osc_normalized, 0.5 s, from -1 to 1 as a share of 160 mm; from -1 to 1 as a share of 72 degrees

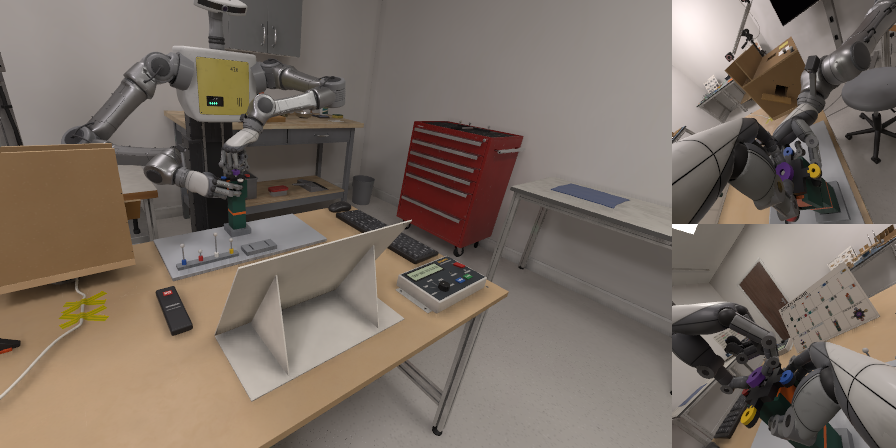R 562 -137 179, 0 95 -31, 100 0 0, 39, tips 14 22 134, 25 77 135, 6 77 135, -11 47 60. L 560 -131 226, 0 2 -100, -33 94 2, 11, tips 17 -32 122, 18 -70 123, 7 -47 74, -11 -44 66. Base. Camera 1585 -525 557, -70 58 -42, 60 80 10

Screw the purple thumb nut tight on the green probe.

[0.000, -0.003, 0.000, 0.000, 0.000, 0.000, 0.54, -0.006, 0.005, -0.005, 0.000, 0.000, 0.000, 0.000, 0.000, 0.000, 0.000, 0.000, 0.000, 0.013, 0.005, 0.004, -0.001, 0.001, -0.633, 1.00, 0.000, 0.000, 0.000, 0.000, 0.000, 0.000, 0.000, -0.001, -0.025, 0.000, -0.009, -0.024, 0.000, 0.000, 0.000]
